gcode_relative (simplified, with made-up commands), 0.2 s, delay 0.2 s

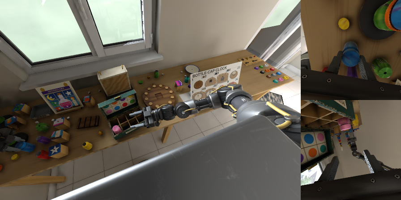R 398 -21 166, 17 97 -15, -99 17 0, 64. L 518 626 80, 0 1 -100, 99 -14 0, 41. Base. Head -20 54. Camera 116 -28 734, 55 -20 -81, -34 -94 0

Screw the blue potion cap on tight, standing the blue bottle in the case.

T2 G91 G1 X0.1 Y0.0 Z14.8 A0.0 B0.0 C-1.0 S31.2
